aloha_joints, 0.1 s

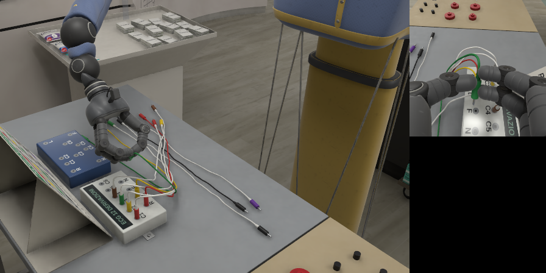R joints 57 53 -77 96 -40 18 136, 776 -145 162, 12 79 -60, 99 -15 -1, 0, tips 0 -13 159, 15 10 160, -15 11 160. Torso joints 927. Base. Camera 1383 606 836, -64 -55 -54, -67 75 3
[1.000, 0.925, -1.345, 1.675, -0.696, 0.307, 2.378, 0.00, 0.000, -0.013, 0.159, 0.015, 0.010, 0.160, -0.015, 0.011, 0.160, 0.927, 0.000, 0.000, 0.000]

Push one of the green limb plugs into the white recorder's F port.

[0.845, 0.988, -1.277, 1.731, -0.440, 0.275, 2.455, 0.00, 0.000, 0.005, 0.147, 0.015, -0.004, 0.151, -0.015, -0.004, 0.152, 0.927, 0.000, 0.000, 0.000]
